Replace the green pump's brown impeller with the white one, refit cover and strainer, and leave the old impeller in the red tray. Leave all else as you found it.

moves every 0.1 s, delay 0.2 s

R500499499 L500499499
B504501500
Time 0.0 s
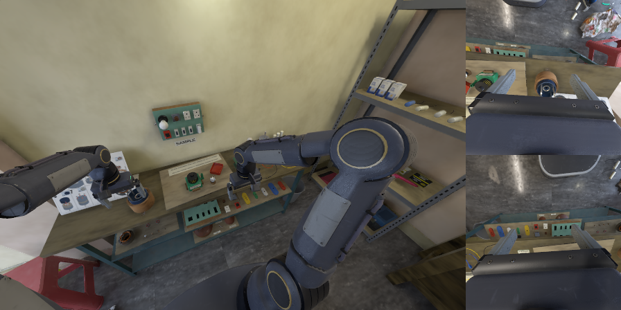C542 R510637344500600500408500461110e554534297 L395631332500600500408500461110e407542260

B515504500
B529509500
B542513500
B551515500
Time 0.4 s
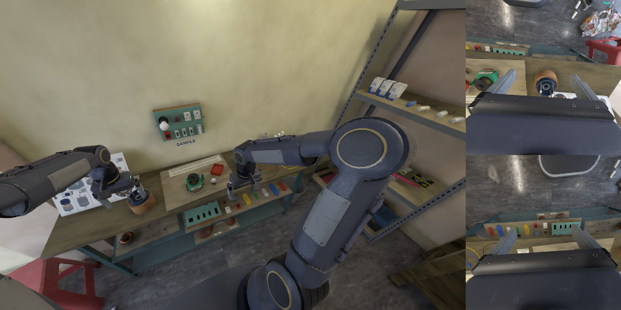C542 R510637345500600500408500461110e555535296 L395630333500600500408500461110e408543259

B555516501
B556517501
B552516500
B543513500
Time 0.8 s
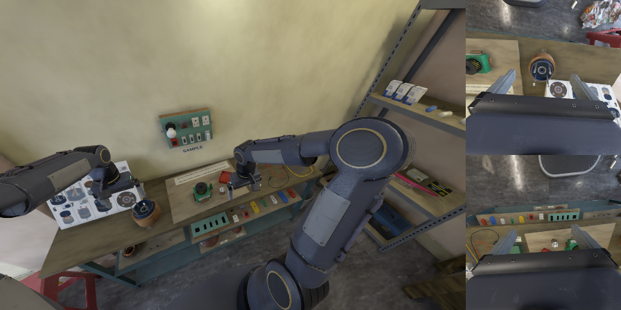C542 R510637345500600500408500461110e554535297 L395631332500600500408500461110e407543261

B532509500
B518505500
hold
R502499498 L502498498
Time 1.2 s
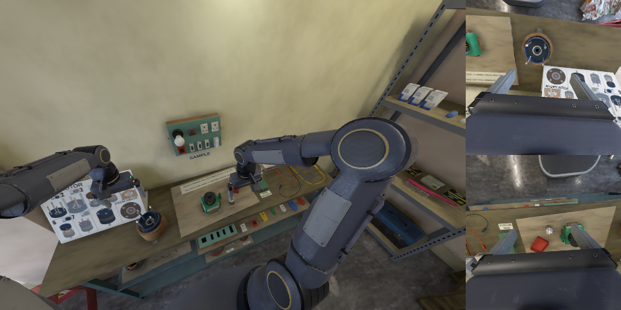C542 R511637344500600500408500461110e555534295 L395631331500600499408500461110e408542259

hold
hold
hold
hold
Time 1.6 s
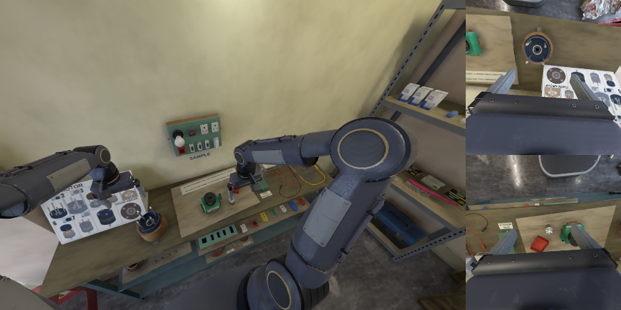C542 R510637344500600500408500461110e554534297 L395631332500600500408500461110e407542260

hold
R498500500500502500460 L503500497501501500466
R494502502500504500460 L508502495503502501500
R488504504500508500460 L515505491505505502500
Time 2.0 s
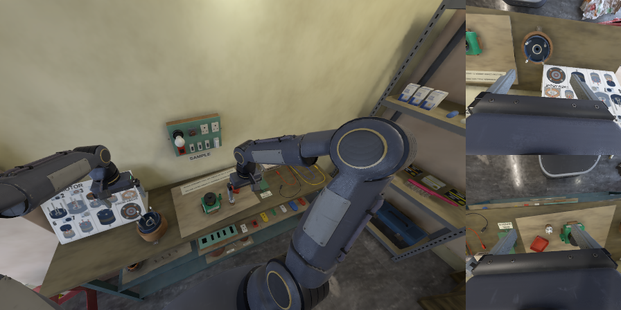C542 R510637345500600500407500462110e554535297 L395631332500600500408500462110e407542260

R483506506500512500500 L522508487507507503500
R478507507500515500460 L529510483510509504500
R476508508501517500460 L535512480513511504500
R475509508501518500469 L538512478514512503500
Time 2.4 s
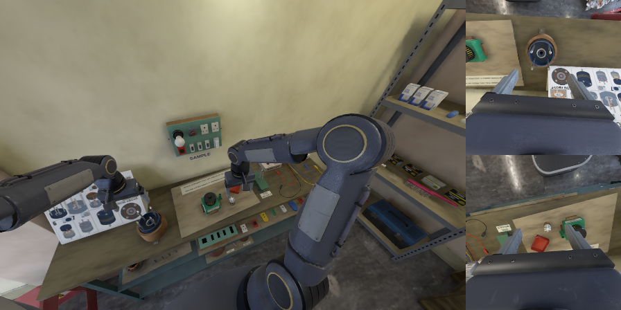C542 R503640347500600499402500478073e549536303 L404635327496599511404499471084e410538252

R474509509500518500500 L540513477514512502500
R474509510500518501500 L539513478514512502500
R475509509500518501500 L538513481514512502500
R478508508501516500500 L533512487512510501500
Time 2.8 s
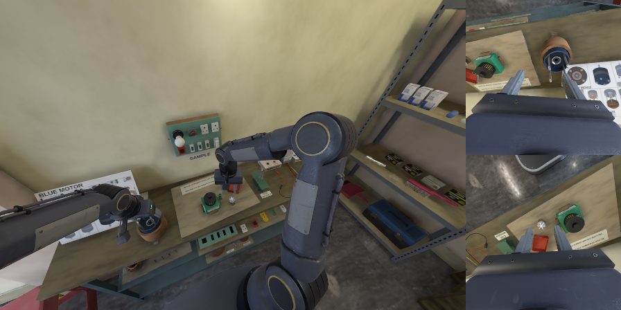C542 R491644352500600499400500505042e539539311 L421640318496594533401500489076e414533240

R480507507501514500500 L529511493511509500500
R484506506500512500500 L524509498510508500500
R488504503500509500500 L518507501508506499500
R492503502500506500500 L512506501504505499500
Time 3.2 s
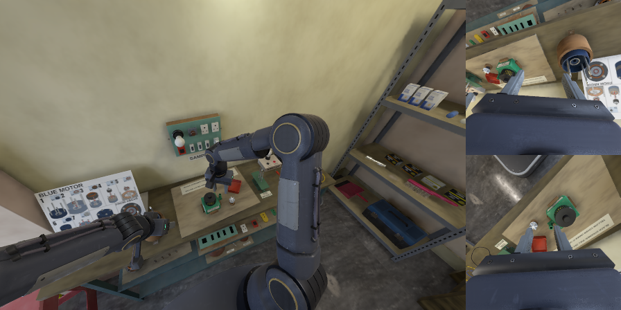C542 R483647355500600500404500527042e531542315 L433645314500587549400499503076e420531241

R494502502501505501500 L509507499502504500500
R494503502501505500500 L508506502503503500500e487506511
R494503501500505500500 L508504505505503500500e481508511
R493502502500505500500 L509503505506503499500e481508511
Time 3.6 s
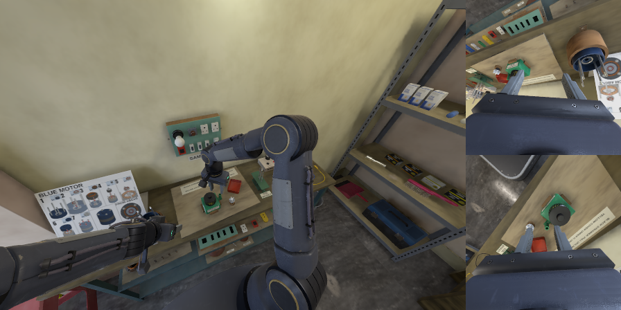C542 R479649356500600500406500535042e527543316 L438648315504585552400500509076e422532245

R491503503500506500500 L512505508507505499500e478512517
R486507504500511500500 L518510518509508499500e468522532
R483511506500515500500 L522515528512510498500e457536545
R483513507500516500500 L524517534514511496500e450551548
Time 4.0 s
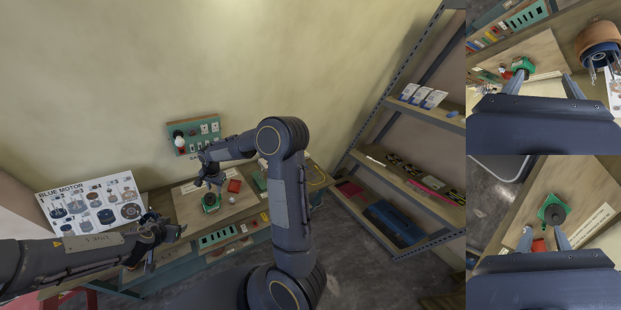C542 R474652358500600500413500549042e523545318 L444652322511578562402499519076e411538254

R485514505501516501500 L525518536514512496500e445565545
R492511502501512501500 L523517534513512496500e439581533
R498508499500507500500 L521517531512511496500e436600518
R500505499500504500500 L519518529511510496500e442616504
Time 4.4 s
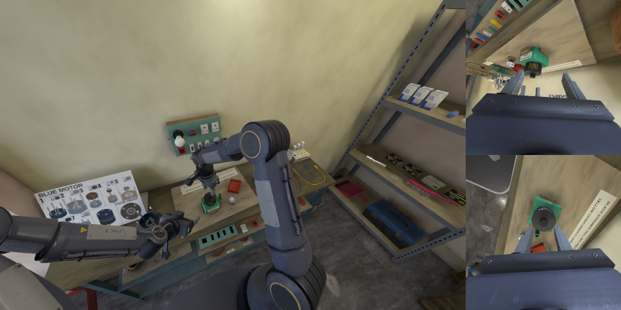C542 R469657360500600500423500564042e516549320 L454659335525566571406500533076e389565272

L518519528511510496500e455625492
L514515522510508496500e478605486
L511513515507506497500e491578486
L507508508504504499500e499545491
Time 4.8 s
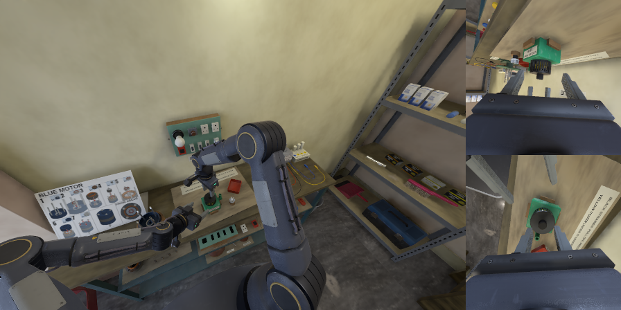C542 R469658360500600500426500567042e515550320 L461667347539552576411500545076e371612271

L504504503e500519496
Le500505499
hold
hold
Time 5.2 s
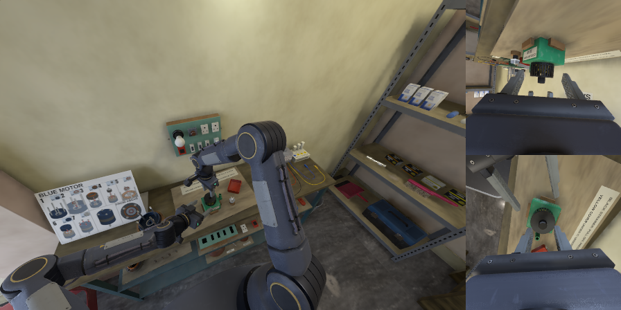C542 R469658360500600500426500567042e515550321 L463669349542549576412500548076e370624269

hold
hold
R501499499 L502499498
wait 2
R501499499
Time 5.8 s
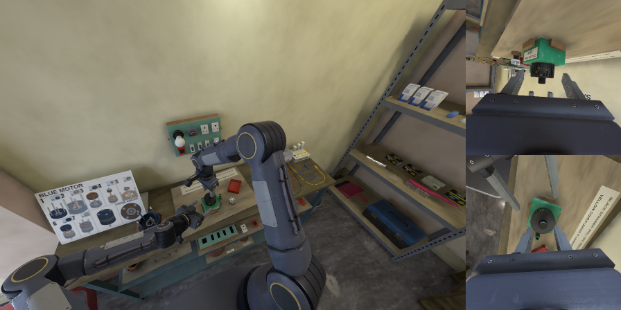C542 R469658360500600500426500567042e515550321 L463669349542549576412500548076e370624269

hold
L502500501
L506503508e505510506
L510505516e510518511
L513507521e514525513
R500501499 L513509522e515524513
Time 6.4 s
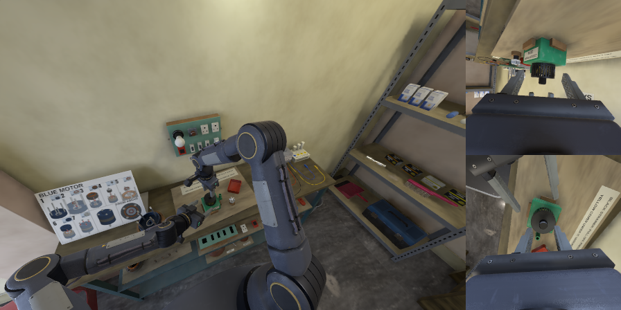C542 R469658360500600500426500567042e515550321 L465670351542549576412500548076e373628271

R500508499 L510511515e511517509
R501516498 L505511507e507512504
R501519498 L502511501e503511499
R501517499 L500512499e502509498
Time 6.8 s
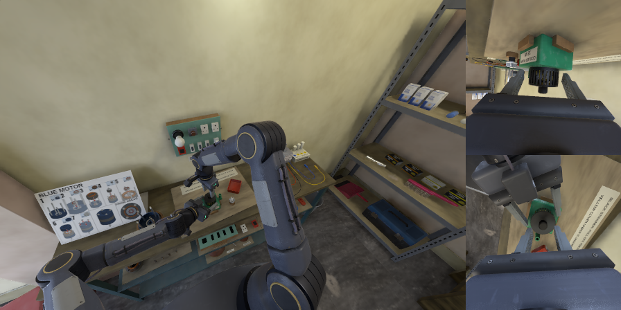C542 R469661360500600500426500567042e514551322 L469674359542549576413500548076e378636275

R500511500 L499513499e502507499
L498513500498499501500e502505500
Le501500502
R501499501500500500460
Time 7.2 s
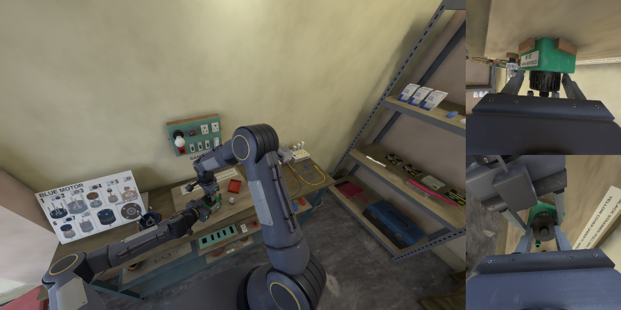C542 R469667360500600500426500567042e512554324 L470675360544546578413500549076e378639274

R501499500500500500460
R501499500500500500460
hold
R500499500500500500462
